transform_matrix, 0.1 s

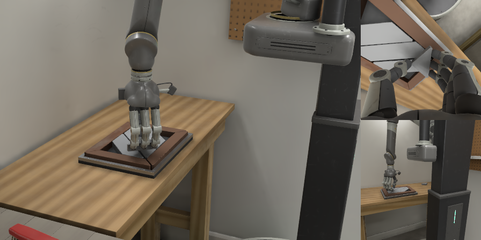R 421 229 83, 0 0 -100, -61 79 0, 45, tips 0 -36 176, 30 32 178, 0 32 178, -30 32 178. Camera -153 1428 639, 33 -88 -35, -93 -36 3
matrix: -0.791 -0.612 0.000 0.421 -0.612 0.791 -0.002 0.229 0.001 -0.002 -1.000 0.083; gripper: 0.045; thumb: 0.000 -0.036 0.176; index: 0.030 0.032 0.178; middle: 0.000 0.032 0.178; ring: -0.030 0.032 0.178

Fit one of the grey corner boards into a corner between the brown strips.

matrix: -0.962 -0.271 -0.001 0.419 -0.271 0.962 -0.002 0.188 0.001 -0.002 -1.000 0.082; gripper: 0.030; thumb: 0.000 -0.017 0.171; index: 0.030 0.023 0.176; middle: 0.000 0.023 0.176; ring: -0.030 0.023 0.176
